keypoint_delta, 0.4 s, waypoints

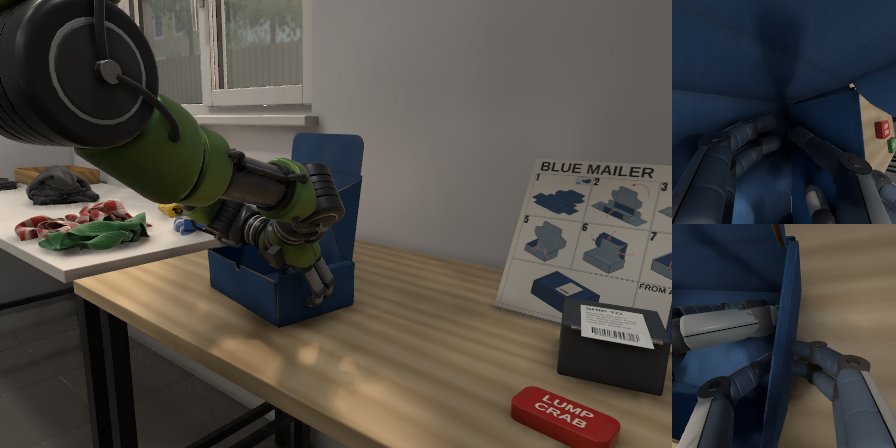R -44 286 769, 19 88 44, 78 14 -61, 8, tips 0 -12 142, 12 14 144, -12 12 143. L -24 304 829, 69 71 -15, 44 -57 -70, 13, tips 0 17 144, 12 -17 147, -12 -10 144. Base. Camera 330, 0 21 98, 100 -1 0

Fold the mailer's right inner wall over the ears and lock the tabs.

R501500501504501495492500505t500517491i500486495m500489496 L500507496520472466480526530t500523504i500500500m500455505 B500500500
